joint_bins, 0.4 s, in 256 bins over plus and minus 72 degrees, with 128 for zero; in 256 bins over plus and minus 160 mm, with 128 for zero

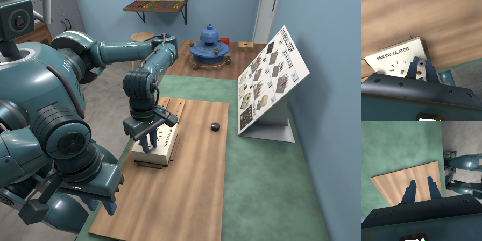R joints 135 61 -118 124 -66 89 -31, 351 -247 142, 0 0 -100, -100 2 0, 30. L joints 94 13 -84 103 95 -95 -121, 372 -23 83, 0 -2 -100, -53 -85 2, 20. Torso joints 240. Base. Camera 560 -424 548, -17 74 -65, 98 20 -3

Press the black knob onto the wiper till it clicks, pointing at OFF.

128 128 128 128 128 128 128 70 129 128 128 128 128 127 128 81 128 128 128 128
